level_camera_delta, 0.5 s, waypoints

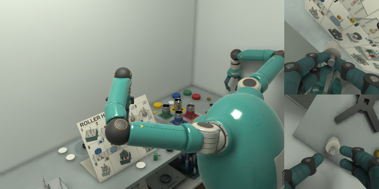R 571 856 1687, 1 100 -2, -99 1 16, 25, tips 0 -22 145, 12 21 147, -12 21 146. L -101 711 1093, -1 100 0, 12 0 99, 3, tips 0 11 145, 12 -11 147, -12 -6 145. Base. Camera 979, -2 46 89, 100 4 0

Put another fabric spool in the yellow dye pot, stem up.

R499520511500500500501t500500500i500500500m500500500 L500500500500500500497t500496498i500508497m500499500 B500500500
